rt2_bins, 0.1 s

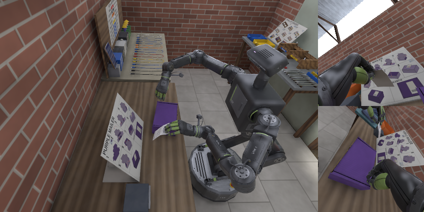R 540 -157 124, 8 1 -100, 26 96 3, 0, tips 15 43 124, 22 53 125, 4 50 125, -12 51 122, -27 53 109. L 528 170 188, 90 -8 -43, -43 -14 -89, 0, tips 15 -43 123, 21 -52 126, 4 -57 125, -12 -56 121, -27 -51 109. Base. Camera 610 758 905, -4 -73 -68, -100 1 4

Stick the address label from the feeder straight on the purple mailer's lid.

0 128 128 128 128 128 128 255 128 128 128 128 128 128 128 128 128 128 128 128 128 128 128 126 110 128 129 129 126 255 128 128 128 128 128 128 128 128 128 128 128 128 128 128 128 128 128 128
